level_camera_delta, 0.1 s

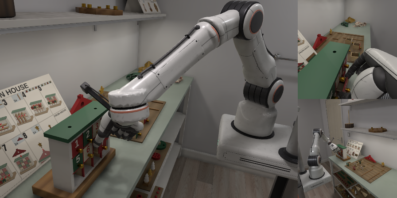R -123 417 648, -48 86 19, 35 -1 94, 25, tips 22 34 176, 22 98 178, 9 64 89, -15 61 80, -31 59 72. Base. Camera 1427, 3 38 92, 100 -7 0

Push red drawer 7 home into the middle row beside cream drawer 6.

R497500501500500500485t501514497i502486497m500500500r500500500l501500500
